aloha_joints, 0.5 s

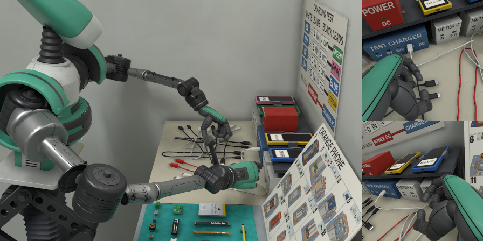R joints 71 41 -86 90 -100 4 -128, 585 24 81, -1 86 -51, 98 10 15, 6, tips 17 31 106, 18 62 108, 6 43 74, -10 40 66, -21 39 60. L joints 37 73 -40 115 65 -49 53, 504 249 66, -4 -42 -91, -99 -11 9, 9, tips 18 -30 106, 18 -64 107, 7 -43 74, -10 -40 66, -21 -39 59. Torso joints 231. Base. Camera 504 -1185 714, -8 93 -36, 100 8 -2
[0.650, 1.279, -0.701, 2.000, 1.135, -0.856, 0.926, 0.09, 0.018, -0.030, 0.106, 0.018, -0.064, 0.107, 0.007, -0.043, 0.074, -0.010, -0.040, 0.066, -0.021, -0.039, 0.059, 1.235, 0.709, -1.504, 1.564, -1.737, 0.076, -2.240, 0.07, 0.017, 0.031, 0.106, 0.018, 0.062, 0.108, 0.006, 0.043, 0.074, -0.010, 0.040, 0.066, -0.021, 0.039, 0.060, 0.231, 0.000, 0.000, 0.000]

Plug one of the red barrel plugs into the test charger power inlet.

[0.747, 1.200, -0.717, 1.803, 1.719, -1.055, -0.099, 0.09, 0.018, -0.030, 0.106, 0.018, -0.064, 0.107, 0.007, -0.043, 0.073, -0.010, -0.040, 0.066, -0.022, -0.039, 0.059, 1.233, 0.709, -1.500, 1.566, -1.744, 0.079, -2.236, 0.07, 0.017, 0.031, 0.106, 0.018, 0.062, 0.108, 0.006, 0.043, 0.075, -0.010, 0.040, 0.066, -0.021, 0.039, 0.060, 0.231, 0.000, 0.000, 0.000]
